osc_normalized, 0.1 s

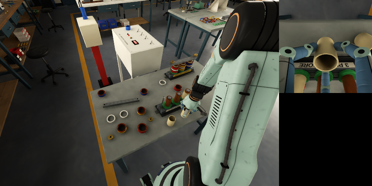R 273 -256 65, 0 0 -100, 50 87 0, 38, tips 0 -26 146, 24 13 146, -24 14 146. Base. Camera 43 178 709, 59 -27 -76, -42 -91 0

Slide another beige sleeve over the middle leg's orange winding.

[0.029, -0.003, 0.142, 0.000, 0.000, 0.000, 0.68, 0.000, 0.000, 0.000, 0.000, 0.000, 0.000, 0.000, 0.000, 0.000, 0.000, 0.000, 0.000]
